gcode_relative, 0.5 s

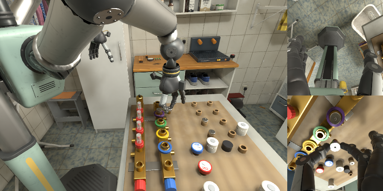R 299 -531 128, 1 0 -100, 99 -13 1, 19, tips 0 -19 144, 23 78 145, 0 18 146, -23 77 145. L 408 -46 239, 0 0 -100, 0 -100 0, 126, tips 0 76 145, 23 -74 147, 0 -74 147, -23 -74 147. Base. Camera -152 -726 482, 70 49 -52, 56 -83 -4

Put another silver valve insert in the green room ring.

T1 G91 G1 X-34.0 Y16.5 Z-6.5 A0.1 B0.2 C-24.3 S4.8
T2 G91 G1 X0.1 Y-0.1 Z-0.1
